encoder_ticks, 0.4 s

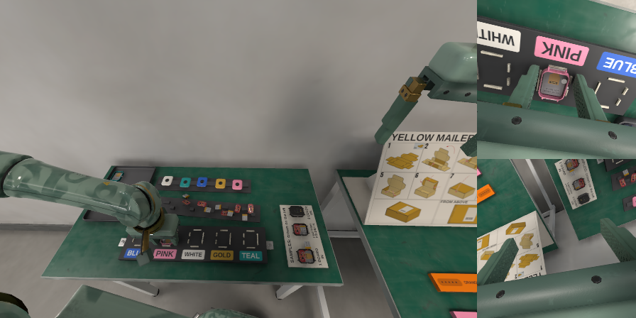R joints 129 48 -95 111 -107 124 -159, 410 -212 399, 0 0 -100, 0 100 0, 110. L joints 84 64 -120 134 76 -78 113, 282 264 33, -2 0 -100, -20 98 0, 46. Torso joints 328. Base. Camera 147 18 583, 66 15 -74, 22 -98 0
3513,2593,970,3307,831,3461,237,110,3001,2776,678,3573,2918,1165,3332,46,328,0,0,2048

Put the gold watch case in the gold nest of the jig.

3513,2593,970,3307,831,3461,237,110,3049,2837,689,3591,2982,1144,3241,46,328,0,0,2048
